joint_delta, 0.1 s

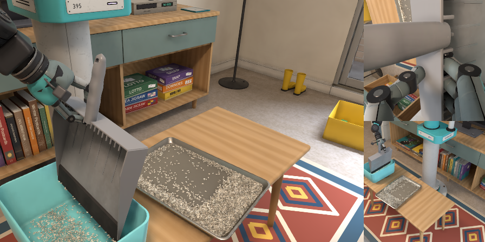R joints 44 75 82 -43 40 74, 460 -185 301, 10 63 -77, -4 -77 -64, 0, tips 0 -6 120, 19 7 124, 0 6 123, -19 5 123. Camera 961 -445 578, -59 64 -48, 72 70 4

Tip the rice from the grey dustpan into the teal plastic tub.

R500498503501497498501t500519489i500484491m500486493r500488494
